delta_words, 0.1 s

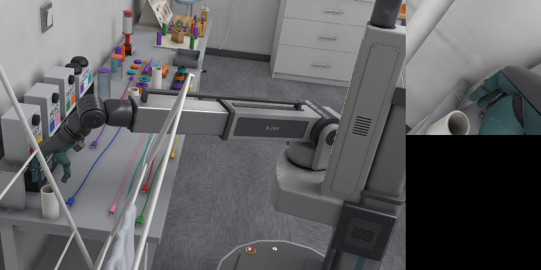R -338 743 1046, 0 100 1, -100 0 -2, 60, tips 15 10 122, 21 85 123, 4 85 123, -12 86 119, -28 86 105. Base. Camera 874, 5 48 88, 99 -10 0

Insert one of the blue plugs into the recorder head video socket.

R right 25 up 16 near 2 tipaway 0 open 1t500500500i500500500m500500500r500500500l500500500 B500500500
